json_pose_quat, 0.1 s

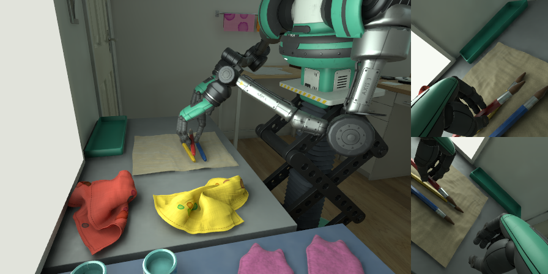R 347 -170 805, 0 -1 -100, 100 9 0, 19, tips 16 30 125, 21 63 126, 4 64 125, -13 64 121, -27 65 109. L 431 16 780, 0 -1 -100, -98 20 0, 8, tips 15 -35 125, 21 -58 125, 4 -58 125, -12 -55 121, -28 -55 109. Base. Camera 562 718 1089, -22 -89 -39, -97 23 2
{"right": {"position": [0.347, -0.170, 0.805], "rotation": [0.005, 0.675, 0.738, -0.004], "gripper": 0.019, "thumb": [0.016, 0.030, 0.125], "index": [0.021, 0.063, 0.126], "middle": [0.004, 0.064, 0.125], "ring": [-0.013, 0.064, 0.121], "little": [-0.027, 0.065, 0.109]}, "left": {"position": [0.431, 0.016, 0.780], "rotation": [0.003, 0.634, -0.774, 0.001], "gripper": 0.008, "thumb": [0.015, -0.035, 0.125], "index": [0.021, -0.058, 0.125], "middle": [0.004, -0.058, 0.125], "ring": [-0.012, -0.055, 0.121], "little": [-0.028, -0.055, 0.109]}, "base": [0.000, 0.000, 0.000]}

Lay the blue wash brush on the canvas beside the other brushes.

{"right": {"position": [0.347, -0.170, 0.804], "ring": [-0.013, 0.063, 0.121]}, "left": {"position": [0.427, 0.002, 0.774], "rotation": [-0.001, 0.673, -0.739, 0.001], "gripper": 0.000, "thumb": [0.015, -0.047, 0.121], "index": [0.020, -0.051, 0.123], "middle": [0.004, -0.054, 0.124], "ring": [-0.012, -0.053, 0.120]}}
